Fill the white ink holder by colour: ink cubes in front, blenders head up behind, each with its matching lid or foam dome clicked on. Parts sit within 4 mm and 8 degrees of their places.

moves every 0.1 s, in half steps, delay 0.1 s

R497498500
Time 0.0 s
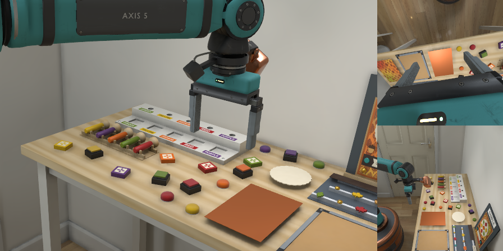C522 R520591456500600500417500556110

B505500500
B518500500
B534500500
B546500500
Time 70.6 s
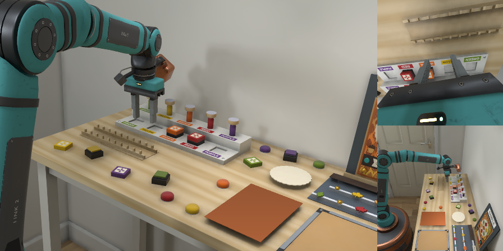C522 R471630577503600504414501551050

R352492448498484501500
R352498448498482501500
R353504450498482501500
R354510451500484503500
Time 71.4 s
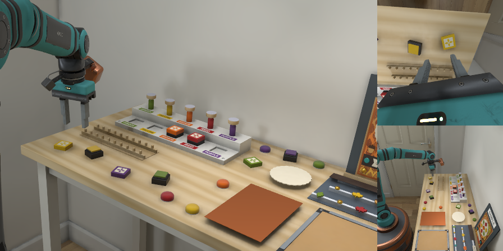C522 R424632561502600504406501534050

R481536492
R494524495
hold
R500502497500500500500
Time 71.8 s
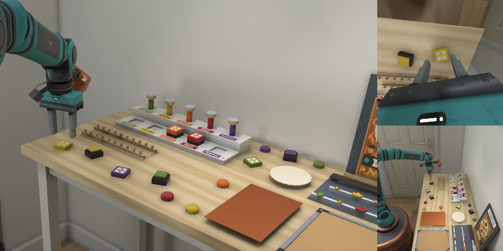C522 R419639560501600503405500532050

hold
hold
hold
R499516498
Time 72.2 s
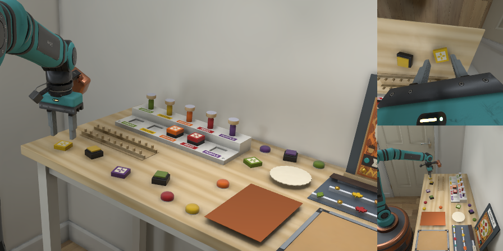C522 R418639560501600503405500532050

R497534500500502500500
R498542501
R498536501
R500522500
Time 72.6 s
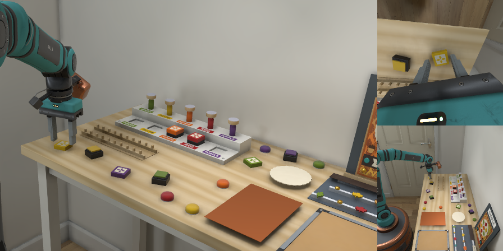C522 R418644560501600503405500533050

R499512498
hold
R500500497
hold
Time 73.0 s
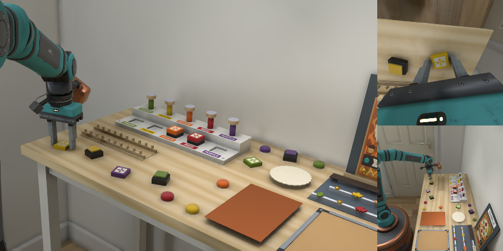C522 R418647560501600503406500533050

hold
R500498497502502499477
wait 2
R500498497500500500500
R502490496
